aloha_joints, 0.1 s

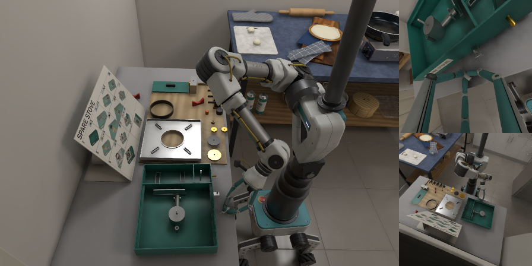R joints 122 -10 -107 126 -120 75 118, 374 185 14, 55 27 -79, -70 -36 -62, 10, tips 0 -11 200, 11 4 200, -11 5 200. Torso joints 226. Base. Camera 552 634 963, -9 -66 -75, -100 9 4
[2.135, -0.178, -1.859, 2.192, -2.097, 1.312, 2.067, 0.06, 0.000, -0.011, 0.200, 0.011, 0.004, 0.200, -0.011, 0.005, 0.200, 0.226, 0.000, 0.000, 0.000]

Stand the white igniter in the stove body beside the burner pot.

[2.134, -0.178, -1.862, 2.191, -2.098, 1.310, 2.067, 0.00, 0.000, -0.006, 0.198, 0.003, 0.002, 0.197, -0.003, 0.002, 0.197, 0.226, 0.000, 0.000, 0.000]
